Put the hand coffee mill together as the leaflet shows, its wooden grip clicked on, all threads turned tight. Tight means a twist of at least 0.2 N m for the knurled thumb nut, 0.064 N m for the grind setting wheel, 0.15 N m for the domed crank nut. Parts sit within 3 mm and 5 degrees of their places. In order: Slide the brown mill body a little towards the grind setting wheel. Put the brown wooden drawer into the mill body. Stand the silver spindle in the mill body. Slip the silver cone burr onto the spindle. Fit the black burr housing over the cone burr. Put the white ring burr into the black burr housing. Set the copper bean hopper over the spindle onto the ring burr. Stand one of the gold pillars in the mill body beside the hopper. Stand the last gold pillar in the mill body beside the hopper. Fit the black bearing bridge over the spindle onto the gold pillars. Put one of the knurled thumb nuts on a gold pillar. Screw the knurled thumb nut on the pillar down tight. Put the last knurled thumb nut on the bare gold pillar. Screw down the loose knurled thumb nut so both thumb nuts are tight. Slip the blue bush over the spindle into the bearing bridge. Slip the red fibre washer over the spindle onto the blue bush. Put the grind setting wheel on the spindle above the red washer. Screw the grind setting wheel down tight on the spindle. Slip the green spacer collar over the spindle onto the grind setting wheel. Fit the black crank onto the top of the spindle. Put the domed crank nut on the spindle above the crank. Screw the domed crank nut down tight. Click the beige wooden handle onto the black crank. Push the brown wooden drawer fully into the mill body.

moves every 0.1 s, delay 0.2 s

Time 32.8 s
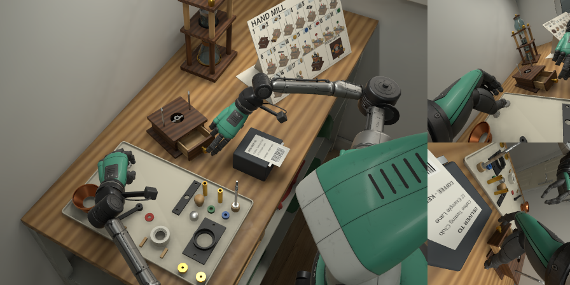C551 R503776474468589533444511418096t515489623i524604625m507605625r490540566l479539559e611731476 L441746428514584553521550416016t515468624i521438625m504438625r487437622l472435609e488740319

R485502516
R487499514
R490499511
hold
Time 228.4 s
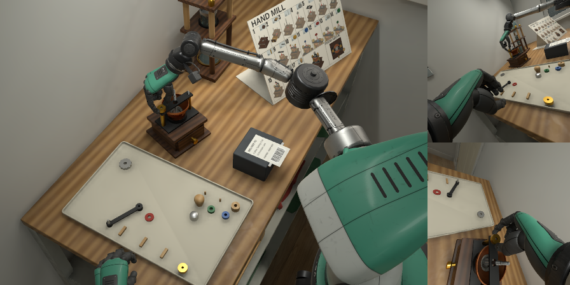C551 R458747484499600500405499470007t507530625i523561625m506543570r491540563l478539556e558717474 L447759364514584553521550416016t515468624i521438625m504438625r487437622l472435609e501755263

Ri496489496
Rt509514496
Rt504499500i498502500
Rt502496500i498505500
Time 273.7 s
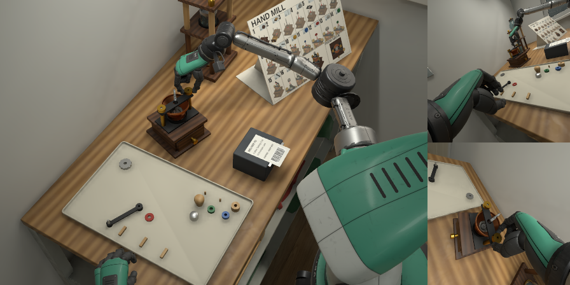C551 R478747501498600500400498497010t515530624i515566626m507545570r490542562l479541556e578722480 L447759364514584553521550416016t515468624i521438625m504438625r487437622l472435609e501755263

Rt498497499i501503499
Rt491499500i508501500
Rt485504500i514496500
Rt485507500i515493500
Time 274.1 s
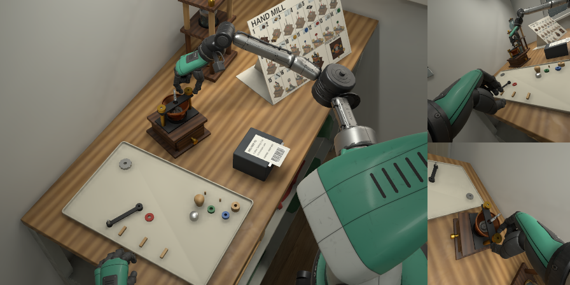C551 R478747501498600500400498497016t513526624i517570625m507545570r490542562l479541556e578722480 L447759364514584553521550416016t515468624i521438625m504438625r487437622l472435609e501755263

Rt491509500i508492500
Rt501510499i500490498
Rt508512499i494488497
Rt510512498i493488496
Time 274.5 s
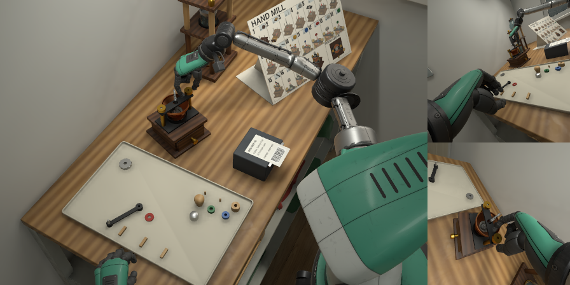C551 R478747501498600500400498497003t499535624i530561625m507545570r490542562l479541556e578722480 L447759364514584553521550416016t515468624i521438625m504438625r487437622l472435609e501755263

Rt511507499i495493498
Rt511507499i495493498
Rt512507498i495493497
Rt512509497i494492496
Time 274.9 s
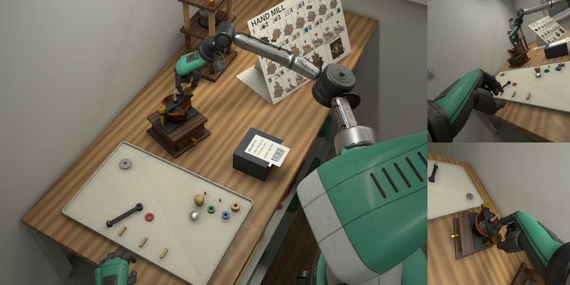C551 R478747501498600500400498497002t502535624i527560625m507545570r490542562l479541556e578722480 L447759364514584553521550416016t515468624i521438625m504438625r487437622l472435609e501755263

Rt512510497i494492496
Rt512511496i494491496
Rt512512496i495490497
hold
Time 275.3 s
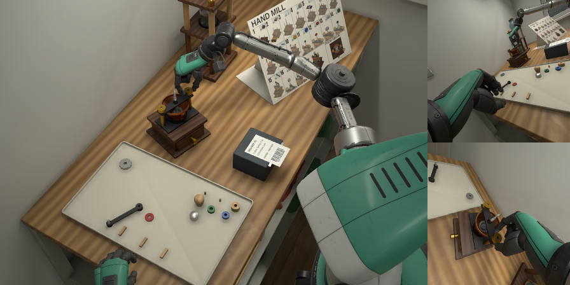C551 R478747501498600500400498497008t508531624i521564625m507545570r490542562l479541556e578722480 L447759364514584553521550416016t515468624i521438625m504438625r487437622l472435609e501755263

Rt508514496
Rt503498500i498502500
Rt502495500i498505500
Rt500496500i499505500
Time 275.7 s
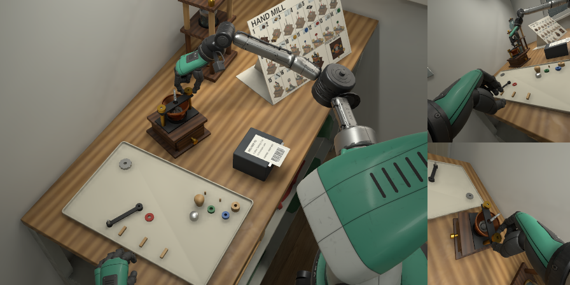C551 R478747501498600500400498497010t515530624i516566625m507545570r490542562l479541556e578722480 L447759364514584553521550416016t515468624i521438625m504438625r487437622l472435609e501755263

Rt494498500i505503500
Rt487502500i512498500
Rt484506500i515494500
Rt488508500i511492500
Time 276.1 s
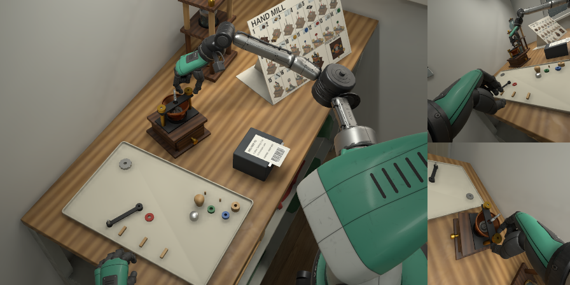C551 R478747501498600500400498497016t513526625i518570625m507545570r490542562l479541556e578722480 L447759364514584553521550416016t515468624i521438625m504438625r487437622l472435609e501755263

Rt497510499i503491499
Rt506512499i496489498
Rt510513498i493488497
Rt511508499i495492497
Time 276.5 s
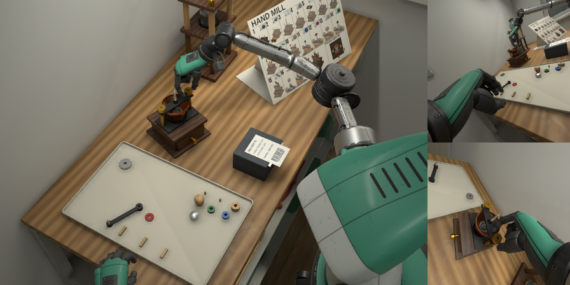C551 R478747501498600500400498497003t500535624i530561625m507545570r490542562l479541556e578722480 L447759364514584553521550416016t515468624i521438625m504438625r487437622l472435609e501755263

Rt511507499
Rt511507499i495493497
Rt512508498i494493497
Rt512509497i493492497
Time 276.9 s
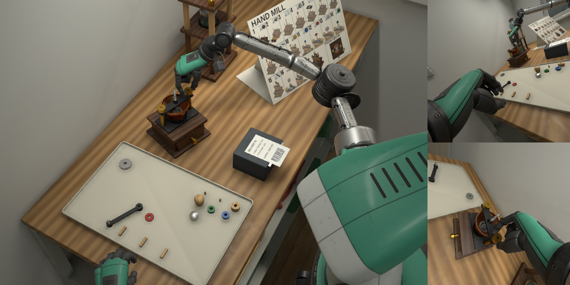C551 R478747501498600500400498497003t503535625i527560625m507545570r490542562l479541556e578722480 L447759364514584553521550416016t515468624i521438625m504438625r487437622l472435609e501755263

Rt513510496i494491496
Rt512512496i495490496
Rt511513496i496489497
hold
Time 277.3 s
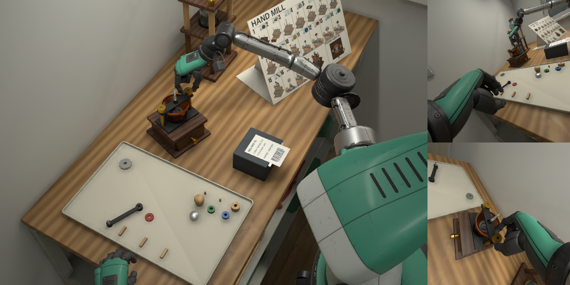C551 R478747501498600500400498497009t510531625i520564625m507545570r490542562l479541556e578722480 L447759364514584553521550416016t515468624i521438625m504438625r487437622l472435609e501755263

Rt504500499i498502500
Rt502496500i499504500
Rt501496500i499505500
Rt497497500i503503500
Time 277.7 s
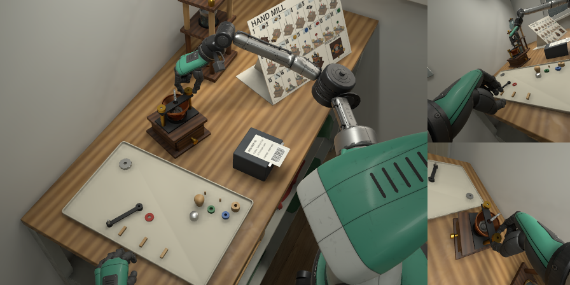C551 R478747501498600500400498497011t516529624i515567625m507545570r490542562l479541556e578722480 L447759364514584553521550416016t515468624i521438625m504438625r487437622l472435609e501755263

Rt489500500i509500500
Rt484505500i514495500
Rt485508500i513493500
Rt494509499i507492499
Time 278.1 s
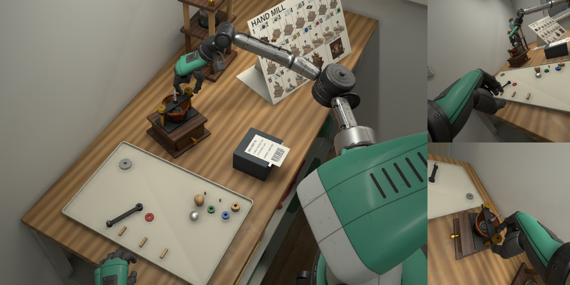C551 R478747501498600500400498497014t506527625i524569626m507545570r490542562l479541556e578722480 L447759364514584553521550416016t515468624i521438625m504438625r487437622l472435609e501755263

Rt503511499i499490498
Rt510512498i494488497
Rt512508499
Ri495493498
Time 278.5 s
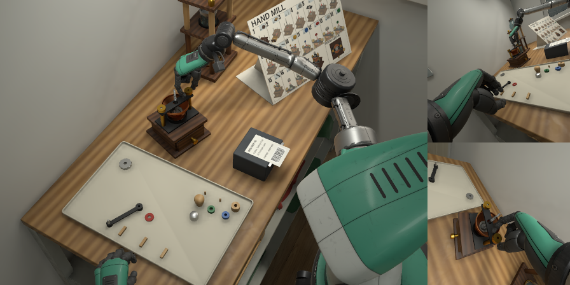C551 R478747501498600500400498497001t500536624i529559625m507545570r490542562l479541556e578722480 L447759364514584553521550416016t515468624i521438625m504438625r487437622l472435609e501755263

Rt511507499i495493497
R500500499t511508498i494492497
Rt512509497i494492496
Rt512510496i493492496
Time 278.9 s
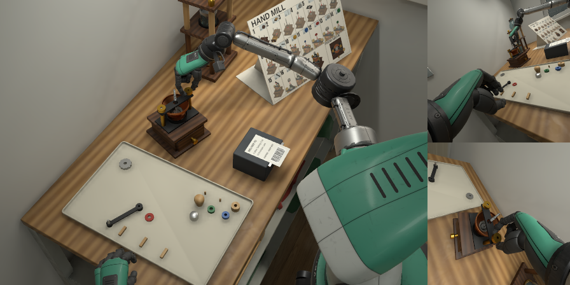C551 R478747501498600500400498497004t504534625i526561625m507545570r490542562l479541556e578722480 L447759364514584553521550416016t515468624i521438625m504438625r487437622l472435609e501755263

Rt512511496i494491496
Rt511512496i495490497
Rt510513496
Rt505500500i498501500
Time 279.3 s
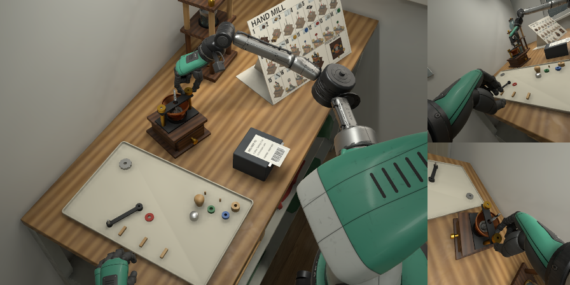C551 R478747501498600500400498497009t512530624i517565625m507545570r490542562l479541556e578722480 L447759364514584553521550416016t515468624i521438625m504438625r487437622l472435609e501755263

Rt503498500i499503500
Rt502496500i499505500
Rt499497500i500504500
Rt492498500i506502500
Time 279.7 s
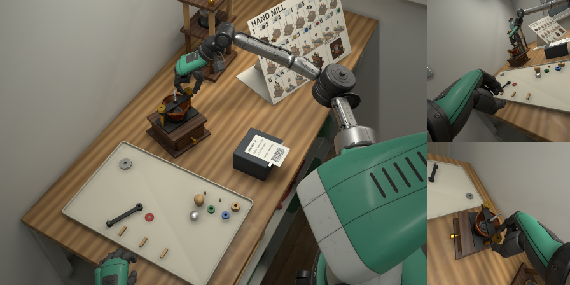C551 R478747501498600500400498497013t516528624i515568625m507545570r490542562l479541556e578722480 L447759364514584553521550416016t515468624i521438625m504438625r487437622l472435609e501755263

Rt486503500i513497500
Rt484507500i515493500
Rt490508500i510492500
Rt499510499i501491499
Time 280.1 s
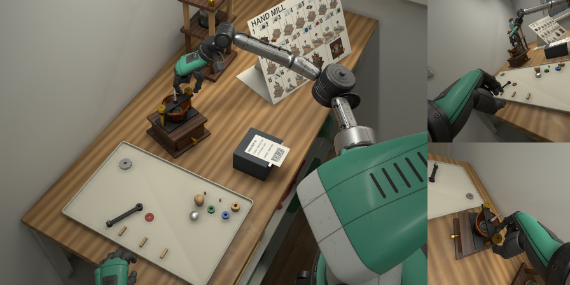C551 R478747501498600500400498497014t506528625i525569625m507545570r490542562l479541556e578722480 L447759364514584553521550416016t515468624i521438625m504438625r487437622l472435609e501755263

Rt507512498i495488497
Rt510513498i493487496
Rt511508500i495492498
Rt511507499
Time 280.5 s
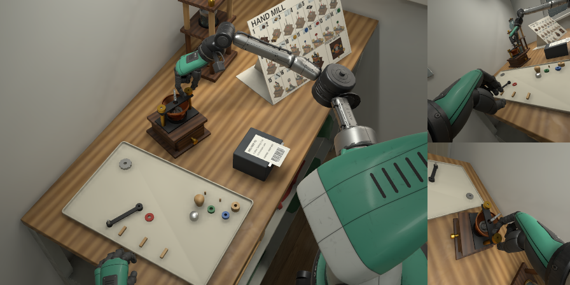C551 R478747501498600500400498497000t501537624i528559625m507545570r490542562l479541556e578722480 L447759364514584553521550416016t515468624i521438625m504438625r487437622l472435609e501755263

Rt512508498i495493497
Rt512509497i494492496
Rt512509497i493492496
Rt512511496i493491496
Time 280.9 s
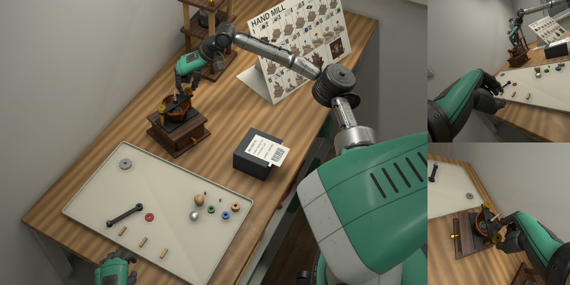C551 R478747501498600500400498497004t504534624i526561625m507545570r490542562l479541556e578722480 L447759364514584553521550416016t515468624i521438625m504438625r487437622l472435609e501755263

Rt512512496
Rt511513496i497489497
hold
Rt504499499i498502500
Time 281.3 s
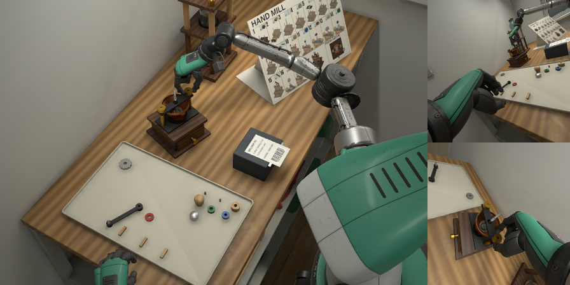C551 R478747501498600500400498497010t513530625i517565625m507545570r490542562l479541556e578722480 L447759364514584553521550416016t515468624i521438625m504438625r487437622l472435609e501755263

Rt502496500i498505500
Rt501496500
Rt495497500i504503500
Rt488501500i511499500
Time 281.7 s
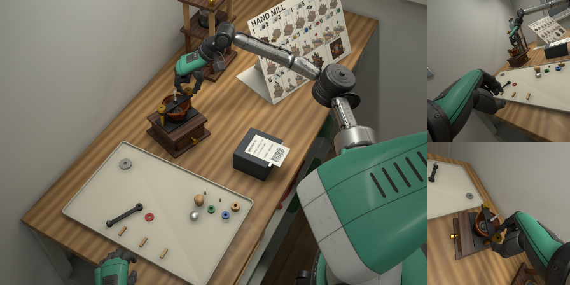C551 R478747501498600500400498497015t517527624i514569625m507545570r490542562l479541556e578722480 L447759364514584553521550416016t515468624i521438625m504438625r487437622l472435609e501755263

Rt484505500i515495500
Rt486508500i513493500
Rt495509499i505492499
Rt504512499i497489498
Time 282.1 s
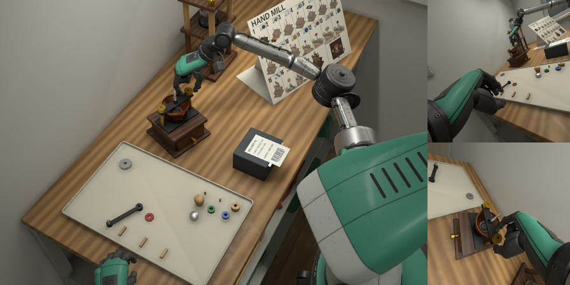C551 R478747501498600500400498497012t503529625i528567626m507545570r490542562l479541556e578722480 L447759364514584553521550416016t515468624i521438625m504438625r487437622l472435609e501755263

Rt510513498i493487496
Rt511508500i494491498
Rt511507499i495493498
Rt512507498i495493497
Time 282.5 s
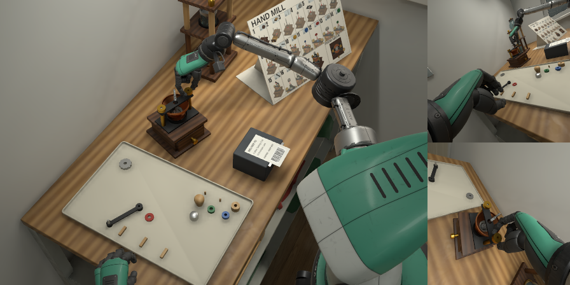C551 R478747501498600500400498497000t501537624i528559625m507545570r490542562l479541556e578722480 L447759364514584553521550416016t515468624i521438625m504438625r487437622l472435609e501755263

Rt512508498i495492497
Rt512509497i494492496
Rt512510496i494492496
Rt512512496i494491496
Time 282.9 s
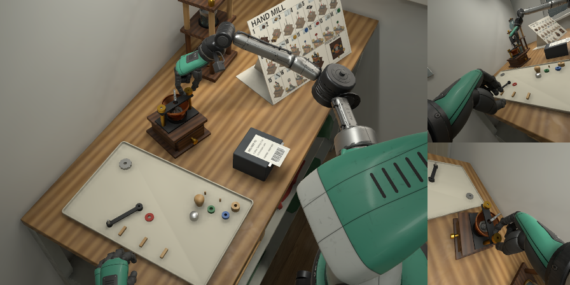C551 R478747501498600500400498497005t505533625i525562625m507545570r490542562l479541556e578722480 L447759364514584553521550416016t515468624i521438625m504438625r487437622l472435609e501755263

Rt511513496i495489497
Ri497489497
Rt504500499i497501500
Rt503497500i499504500
